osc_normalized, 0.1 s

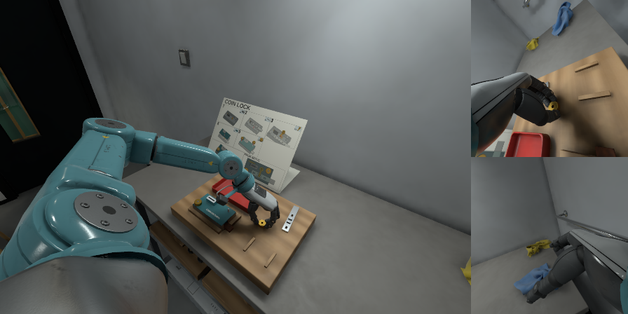R 425 -269 227, 36 77 -53, 92 -38 6, 96, tips 15 -12 123, 21 106 124, 4 106 125. L 429 362 55, 0 0 -100, -71 71 0, 16, tips 15 -32 124, 24 -63 125, 6 -63 125. Base. Head 55 34. Camera 124 72 571, 48 68 -55, 82 -58 0

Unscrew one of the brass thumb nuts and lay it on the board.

[0.000, 0.000, 0.000, 0.000, 0.000, 0.000, -1.00, 0.000, 0.000, 0.000, 0.000, 0.000, 0.000, 0.000, 0.000, 0.000, 0.000, 0.000, 0.000, 0.000, 0.000, 0.000, 0.96, -0.003, 0.012, 0.004, 0.000, 0.000, 0.000, 0.000, 0.000, 0.000, 0.000, 0.000, 0.000, 0.000, 0.000]
